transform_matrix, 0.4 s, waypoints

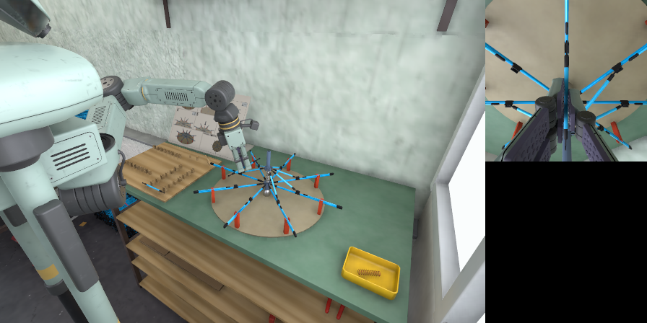R 620 -144 142, 19 -19 -96, 71 71 0, 3. Base. Camera 25 -530 562, 73 48 -50, 54 -84 -1
matrix: -0.680 0.709 0.187 0.620 0.684 0.705 -0.188 -0.144 -0.265 0.000 -0.964 0.142; gripper: 0.003
base: 0.000 0.000 0.000

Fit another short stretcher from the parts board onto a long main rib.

matrix: -0.683 0.703 0.196 0.630 0.677 0.711 -0.189 -0.156 -0.272 0.004 -0.962 0.136; gripper: 0.000
